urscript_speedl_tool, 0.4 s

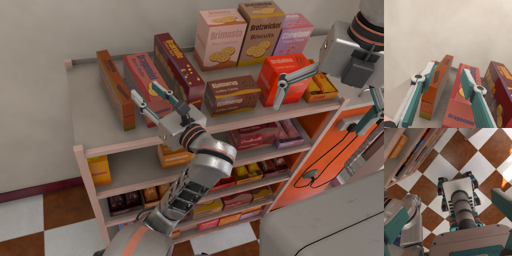R 281 403 379, 0 100 0, 95 0 -32, 144. L -56 554 567, -62 8 78, 78 0 62, 51. Camera 998, 8 77 64, 99 -11 0

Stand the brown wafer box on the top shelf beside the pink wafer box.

halt
